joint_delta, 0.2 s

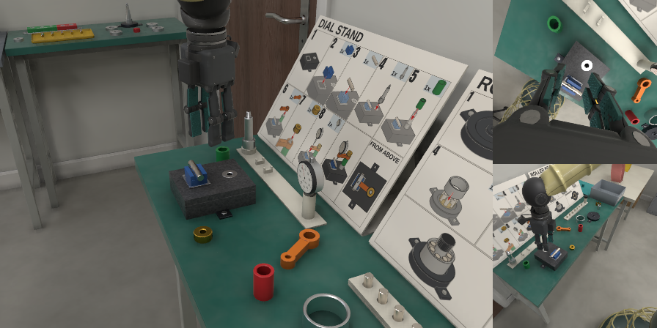R joints 132 21 47 101 -52 -64 40, 729 -37 129, 0 0 -100, 26 -96 0, 42. Torso joints 486. Camera 450 -730 460, 39 79 -48, 89 -45 -1

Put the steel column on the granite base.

R451484560427479446253500
